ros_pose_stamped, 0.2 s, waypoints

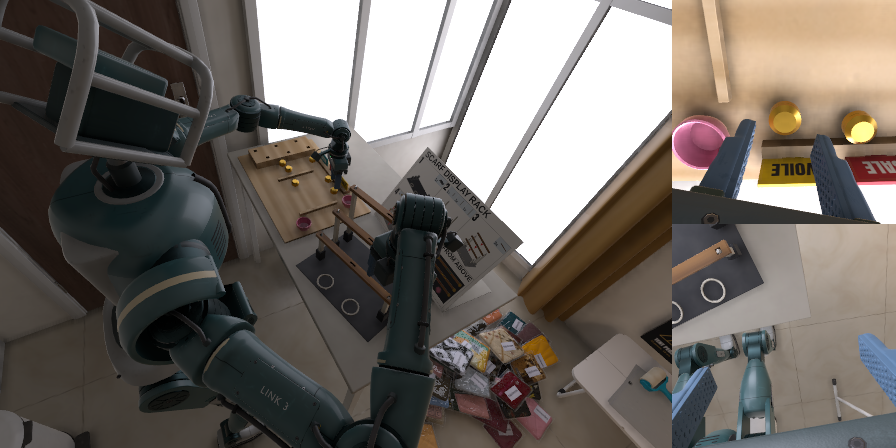R 379 -300 328, -1 -2 -100, 1 -100 2, 110. L 603 281 68, -1 -1 -100, 27 96 -1, 44. Base. Camera 100 -507 869, 37 56 -74, 87 -48 8
right_pose: {position: {x: 0.3793, y: -0.2998, z: 0.3277}, orientation: {x: 1.000, y: 0.005, z: -0.004, w: 0.009}}
right_gripper: {position: 0.1100}
left_pose: {position: {x: 0.6030, y: 0.2805, z: 0.0676}, orientation: {x: -0.136, y: -0.991, z: 0.005, w: 0.003}}
left_gripper: {position: 0.0441}
base: {forward: 0.0000, left: 0.0000, turn_left: 0.000}

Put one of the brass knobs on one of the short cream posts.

right_pose: {position: {x: 0.3791, y: -0.2998, z: 0.3277}, orientation: {x: 1.000, y: 0.005, z: -0.004, w: 0.009}}
left_pose: {position: {x: 0.6030, y: 0.2814, z: 0.0677}, orientation: {x: -0.137, y: -0.991, z: 0.004, w: 0.002}}
base: {forward: 0.0000, left: -0.0001, turn_left: 0.000}
